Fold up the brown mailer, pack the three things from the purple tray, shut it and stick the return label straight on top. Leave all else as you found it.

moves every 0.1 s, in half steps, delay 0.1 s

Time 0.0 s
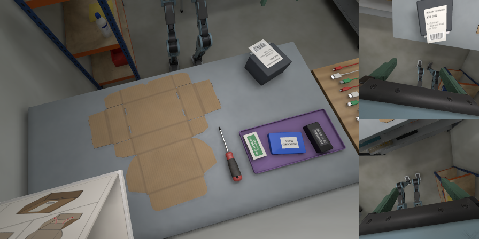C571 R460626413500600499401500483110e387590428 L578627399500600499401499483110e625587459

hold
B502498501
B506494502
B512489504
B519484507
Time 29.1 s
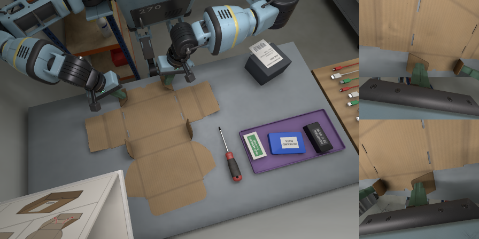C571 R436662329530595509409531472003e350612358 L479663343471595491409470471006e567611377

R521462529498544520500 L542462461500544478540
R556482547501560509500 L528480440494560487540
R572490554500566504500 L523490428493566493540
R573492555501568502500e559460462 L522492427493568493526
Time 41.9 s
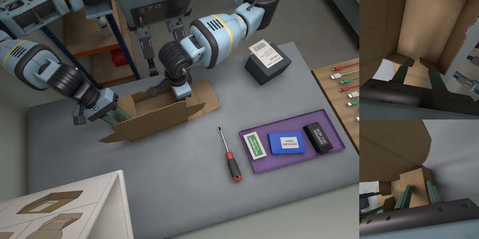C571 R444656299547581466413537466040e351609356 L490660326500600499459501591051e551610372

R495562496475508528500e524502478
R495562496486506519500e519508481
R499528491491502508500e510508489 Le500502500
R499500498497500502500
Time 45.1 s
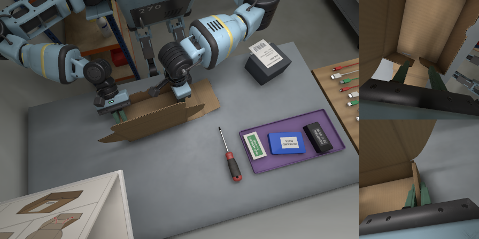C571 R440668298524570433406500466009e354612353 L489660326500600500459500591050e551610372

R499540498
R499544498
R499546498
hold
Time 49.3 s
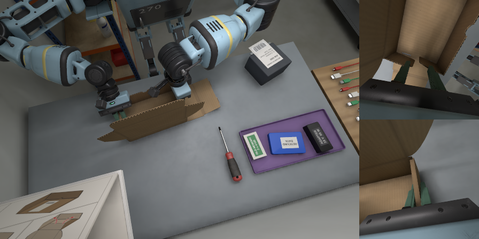C571 R440670299523573436406500467009e355612352 L489660325500600500459500591046e551609372

L506500501501492502500
L506488501502480506460
L515472502499460513460
R500502496 L534462505498444515460e555482519
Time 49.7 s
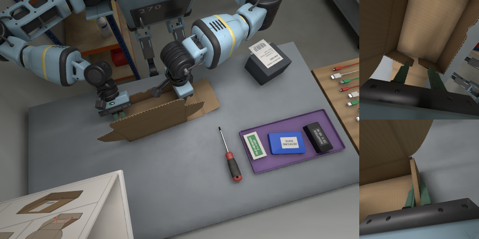C571 R440670298523573436406500466009e355612353 L490659326498600500452499588042e553609372

Re499498498 L558472508500434519473
L577488510500428522500
L586504512500426522500
L582514514501428521500
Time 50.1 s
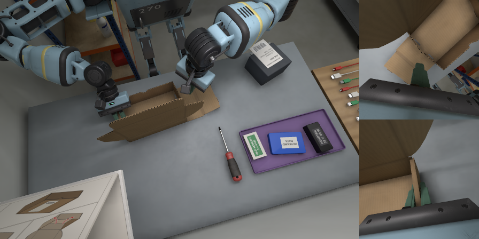C571 R440670298524573436406500466009e355612353 L502653328485599494417491555000e570608379

L576526511501428521500
L573536510500428522500
L570544510500432519500e566526562
L562542508499438517500e554522558
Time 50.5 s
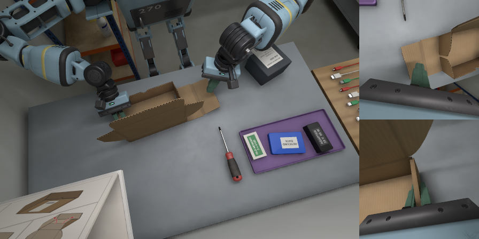C571 R440670298524573436406500466009e355612353 L520658331475595482403476504000e589614393

L544532505499454513500e538518545
L528522503501472509500
L514512500502486503500
hold
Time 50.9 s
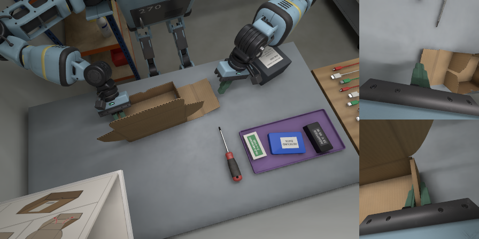C571 R440670298524573436406500466009e355612353 L530666332474593473411466470000e598618403

L498500501500500500500
hold
L499502498
L499510498502500496500
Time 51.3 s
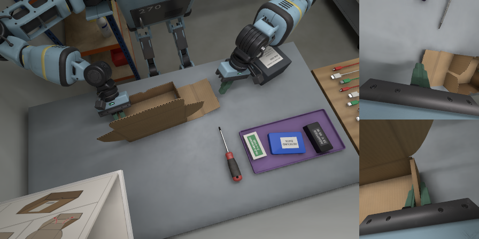C571 R440670298523573436406500466009e355612353 L530666332474592472412466468000e598619403

L496520498504500491500
L494532494503500486500
L494540494505500485500
L495536496506500487500
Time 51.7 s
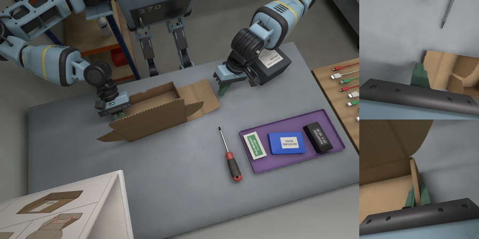C571 R440670298523573436406500466009e355612353 L530670332480594474410472468000e596619400

L496524498504500491500
L491512496
L485502495499498498500
L487488494490498504500
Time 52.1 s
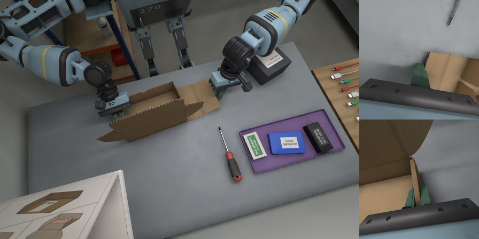C571 R440670298523573436406500466009e355612353 L528676331486596477408479467000e593620396

L485476495480498510534
L480458494480498520500e520494523
L470444491483498530540e520494523
L455440486487500535540
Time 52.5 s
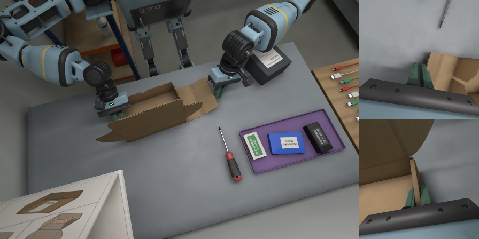C571 R439670298523573436406499466009e354612353 L526670330481592466411469467016e595620399

L448440481488500536539
L436450477489500531500
L423468473492500524500
L419484469495502518500e465506460
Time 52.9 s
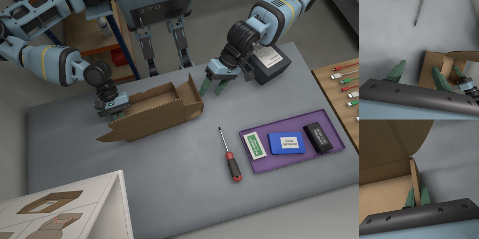C571 R440670298523573436406500466009e355612353 L515658326460581458421446471070e596621400

L421498470496502512474
L429510474495500508500
L439520479497498507500
L454526484497498502500
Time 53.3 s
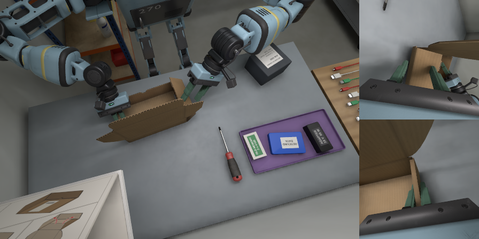C571 R440670298523573436406500466009e355612353 L498656320451575455427436474050e587623391

L464532488498498494500
L474542493500492474500e458486468
L485546495501488457500e440462458
L494550499502488447500
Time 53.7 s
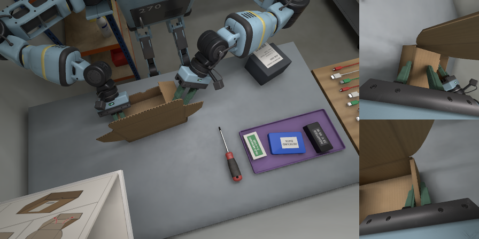C571 R440670298523573436406500466009e355612353 L490656317457575449425439474041e580621385

L495538496496488446500
L498516497492490446500
L499516498489492450500
L500514500490494459497e437474479
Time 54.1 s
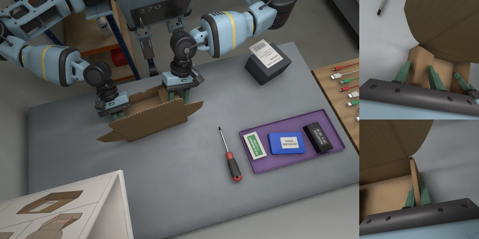C571 R440670298523573436406500466009e355611353 L489662317494583445410472468045e564612376

L502512499491496470500e454482487
L502508499495498484490e474492493
Re500500500 L501504497e492496498
L499502498500502500508
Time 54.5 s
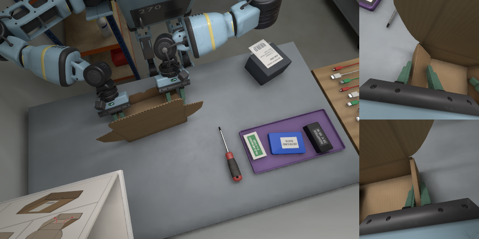C571 R440670298523573436406500466009e355612353 L489664317515578439406491466036e554608373

hold
L500504500
hold
hold
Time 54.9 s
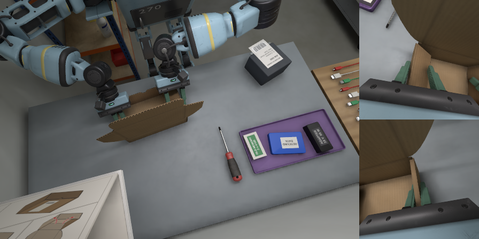C571 R440670298523573436406500466009e355611353 L489664316515578439406491466044e553608372

hold
L502506499500500496492
L503512501495498489500
L504518502490498485492
L507524503490500485500
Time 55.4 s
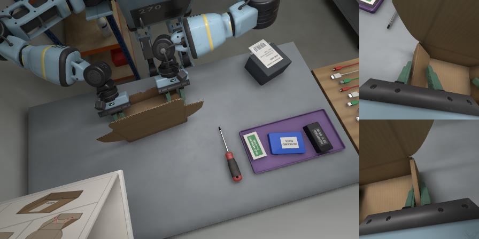C571 R440670298523573436406500466009e355611353 L489665317518576438406494466037e552608372

L509524504495500492492
L514518503500500496500
L511512502502500499492
L511508502
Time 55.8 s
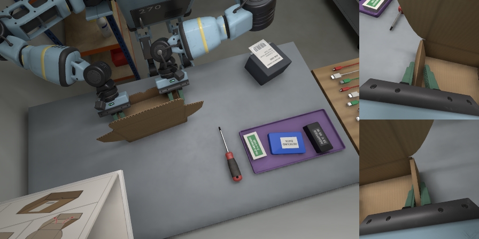C571 R440670298523573436406500466009e355611353 L491668317523572434406499466025e550609372

L507508500502500499492
hold
hold
hold
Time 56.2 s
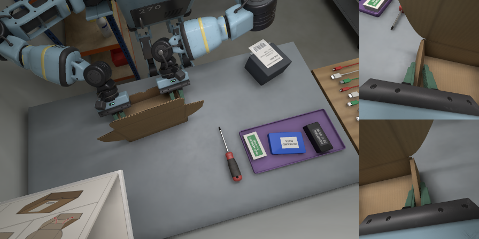C571 R440670298523573436406500466009e355611353 L491669318523572435406500466020e551609372

L504506500500500500492
hold
hold
hold
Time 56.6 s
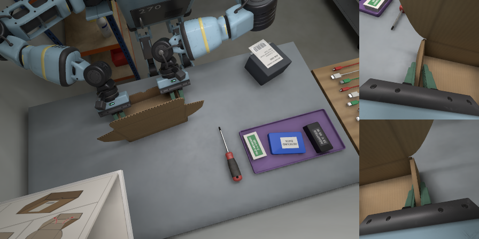C571 R440670298523573436406500466009e355611353 L491669318523572435406500466018e551609372

L503506498500500500493
hold
hold
L502504499500500500492
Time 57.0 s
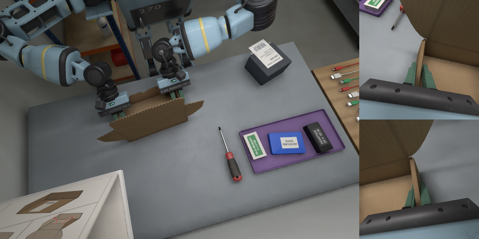C571 R440670298523573436406500466009e355611353 L492669318524572435406500466016e551609372

hold
L501504497
hold
hold
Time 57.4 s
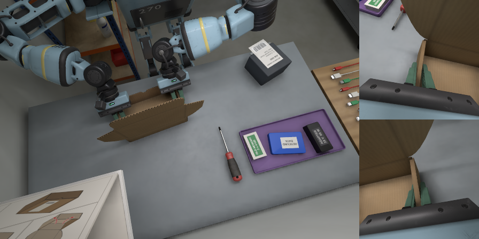C571 R440670298523573436406500466009e355611353 L492669318524572435406500466014e551609372

hold
hold
hold
hold
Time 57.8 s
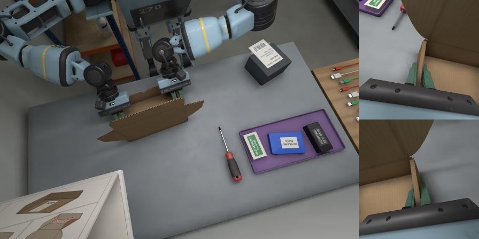C571 R440670298523573436406500466009e355611353 L492669318524572435406500466012e551609372

L499504498500500500492
hold
L496504498500500500496
hold
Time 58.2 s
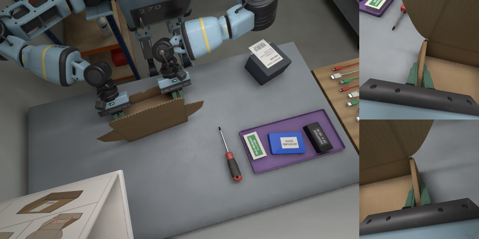C571 R440670298523573436406500466009e355611353 L492669318524572435406500466010e552609372

hold
hold
hold
L496504498
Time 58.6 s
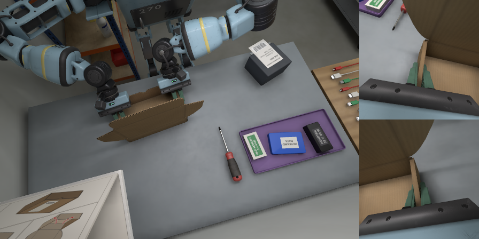C571 R440670298523573436406500466009e355611353 L492669318524572435406500465009e552609372

hold
L496504498500502500497
L496504498500502500497
L496504498500500500497
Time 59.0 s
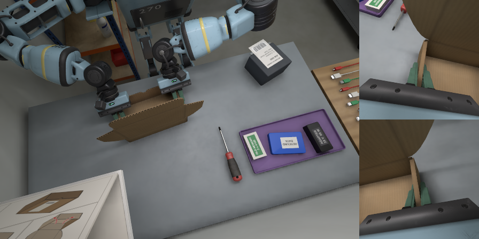C571 R440670298523573436406500466009e355611353 L492669318524572435406500466009e552609372

L496504498498500501497
L496504498498500501497
hold
L496504498500500500497
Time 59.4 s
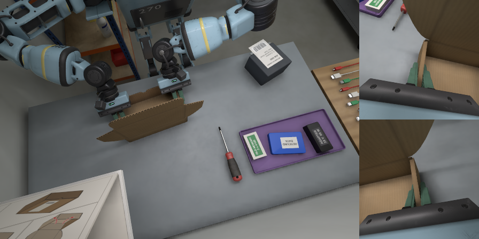C571 R440670298523573436406500466009e355611353 L492669318524572435406500466009e552609372

L496498498500500500497
L496494498499500503497
L496492498
hold
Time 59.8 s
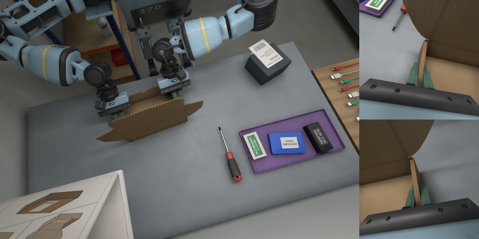C571 R440670298523573436406500466009e355611353 L492669318524572435406501466009e552609372

hold
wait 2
L496504498499502503510
L494510499499502503505
L497514499501500502500e497500499
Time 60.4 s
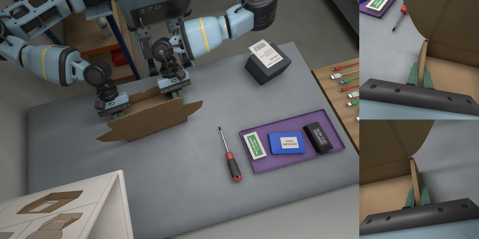C571 R440670298523573436406500466009e355611353 L492669318524572435406501466013e551609372

L500516500e497502499
hold
hold
L499512498
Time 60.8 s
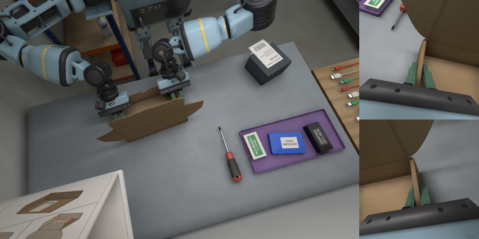C571 R440670298523573436406500466009e355611353 L492669318524572435406500465015e551609372

hold
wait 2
L502512499497502499495
L503512501
L502512499
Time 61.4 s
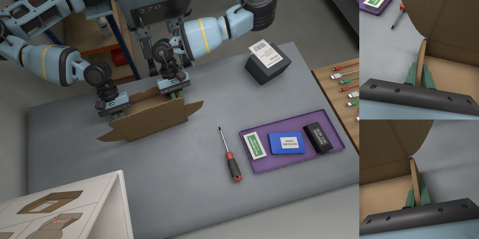C571 R440670298523573436406500466009e355611353 L492669318524572435406500465013e551609372

L502512499497502499497
L502514499497502499497
L500516500498502501497
L500524500
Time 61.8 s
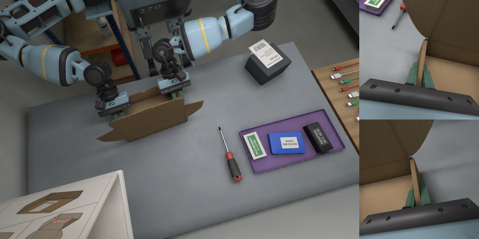C571 R440670298523573436406500466009e355611353 L492670318524572435406500465011e551609372

L499530498497502499497
L499538498499502498500
L499542498
L499542498
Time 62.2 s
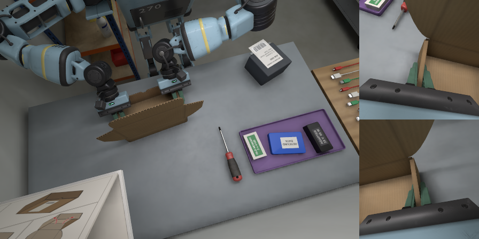C571 R440670298523573436406500466009e355611352 L492670318524572435406500465010e551610372

L499536498
L499520498
L499506498
L498502497
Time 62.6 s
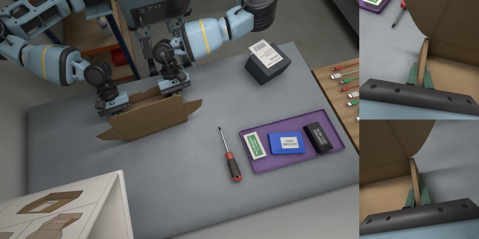C571 R440670298523573436406500466009e355611353 L492671318524574437406500465010e552611372

hold
hold
hold
R503498498 L498498497496502500495
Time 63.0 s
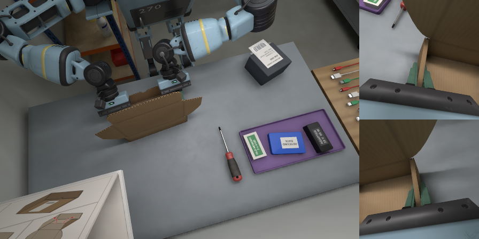C571 R440670298523573435406500466009e355611353 L492671318524573436406500465010e552611372

R503494498497498499504 L497492495496502500497
L498492497497502499497
R503494501 L497494499497502499500
R504490502 L497490499e498486501
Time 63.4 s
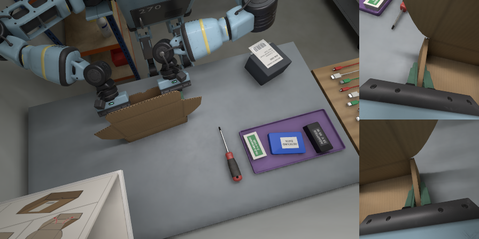C571 R440669298523572435406500466009e354611353 L492670318524573436406500466009e552610372

R504482500 L497482499498500501497
R504478500 L497478499498500501497
R503478501 L496478498498502501497
L497486499500502500497
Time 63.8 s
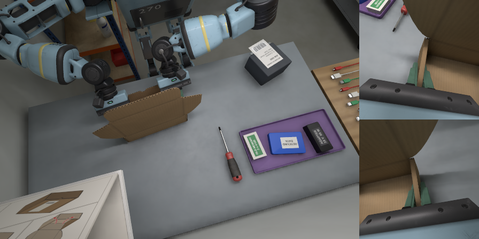C571 R440666298524572434406499466009e354610353 L492667318524572435406500465009e551607372

R504496502 L497494499500502500497
L497498499498502501497
L497498499498502501497
L497498499498500501497 B500500499
L497498499498500501497 B501500489
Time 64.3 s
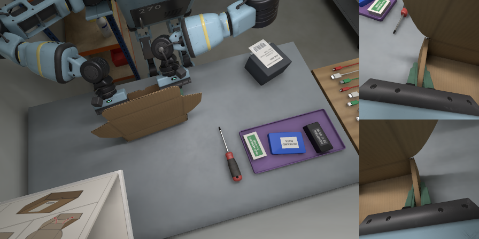C571 R440665298523572434406500466009e354610354 L492665318524572435406501466009e552607372

L496498498498502501497 B503500472
R503498501 L496498498500502500497 B504500456
B505500446
B505500445
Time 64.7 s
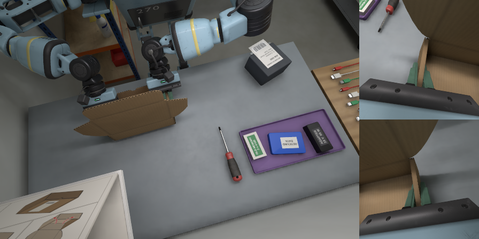C571 R425665300517572433403500476009e347610361 L479665314518572433403501475009e546607365

B505500452
L497498499499500503497 B504500466
L497498499499500503497 B502500485
hold
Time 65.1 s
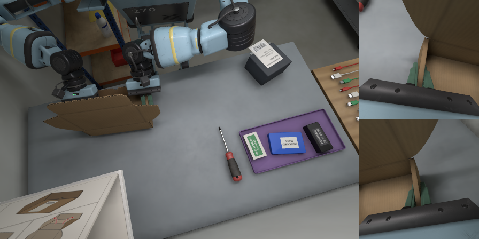C571 R406665304508572431401500488009e336610377 L462665312509572432401501488009e533607352

hold
hold
hold
R517500496 L511498495498502501500
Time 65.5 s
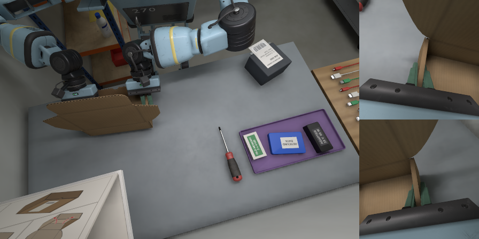C571 R407665304508572431401500488009e336610378 L463665312509572431401500487009e533607352

R535498492500500500500 L529498489
R559498484 L550500482
R575500480500500500500 L568500476498504501500e570494510
R583500478 L574500472e574490512
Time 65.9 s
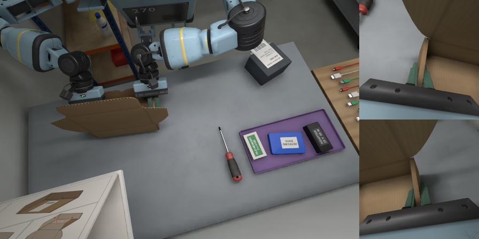C571 R415665302507572431401500489009e341609371 L471665309509572431401500488009e539607352

R586498478500500500500 L575498473498504501500
R586498478499500498500 L575496473
R586498478499500498500e575490447 L575498473499504503500
R586498478500500500500 L574498472
